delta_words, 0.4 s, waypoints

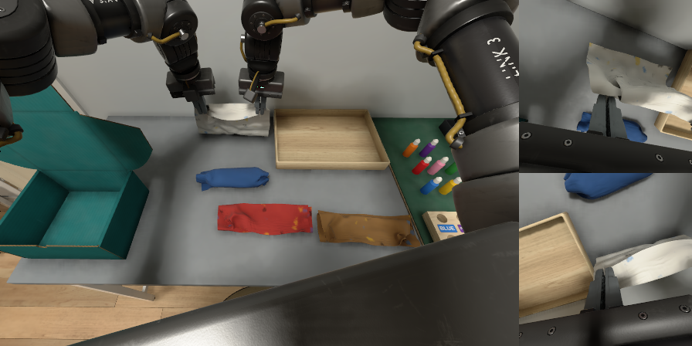R 2 416 520, -3 98 17, -99 -5 9, 2. L -169 414 519, 4 98 18, 99 -5 9, 2. Base. Head -14 55. Camera 594, 0 82 57, 100 0 0

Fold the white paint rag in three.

R left 4 up 56 away 34 tipaway 6 cw 2 tipleft 1 open 1 L left 6 up 56 away 34 tipaway 5 ccw 4 tipright 2 open 1 B500500500
